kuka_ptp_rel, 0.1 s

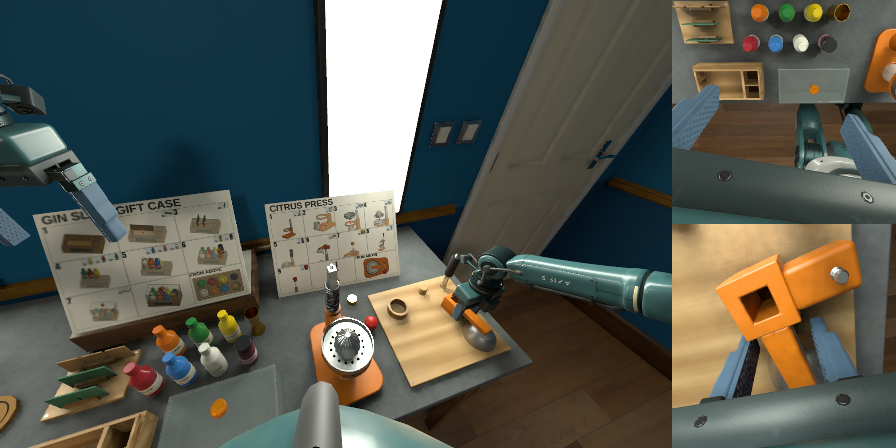R joints 70 61 -102 84 -98 60 -167, 449 -391 32, 0 0 -100, 23 -97 0, 47. L joints 128 69 -95 113 -65 112 -132, 349 320 443, 1 0 -100, 0 -100 0, 110. Torso joints 486. Base. Camera 116 -5 618, 80 -5 -60, -6 -100 0

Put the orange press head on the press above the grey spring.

R: PTP_REL {A1 -0.05, A2 -0.08, A3 0.01, A4 -0.13, A5 0.06, A6 0.02, A7 -0.06}
R: GRIP(7.2)
